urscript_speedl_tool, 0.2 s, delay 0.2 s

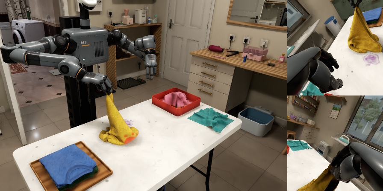R -161 453 981, 47 87 13, 85 -40 -34, 0, tips 18 44 121, 24 58 124, 6 53 123, -14 43 56. L 46 471 1257, 0 100 0, -15 0 99, 29, tips 17 -24 124, 26 -70 125, 6 -70 125, -13 -40 67. Base. Camera 735, 2 43 90, 100 -4 0

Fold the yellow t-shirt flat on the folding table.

speedl(in_tool([0.025, 0.034, -0.075, 0.00, 0.00, 0.00]), a=5) # right
rq_move(255) # right
set_thumb([0.000, 0.000, 0.000]) # right
set_index([0.000, 0.000, 0.000]) # right
set_middle([0.000, 0.000, 0.000]) # right
set_ring([0.000, 0.000, 0.000]) # right
speedl(in_tool([0.001, 0.000, -0.086, 0.00, 0.00, 0.00]), a=5) # left
rq_move(176) # left
set_thumb([0.000, 0.000, 0.000]) # left
set_index([0.000, 0.000, 0.000]) # left
set_middle([0.000, 0.000, 0.000]) # left
set_ring([0.000, 0.000, 0.000]) # left
set_base([0.000, 0.000, 0.00])
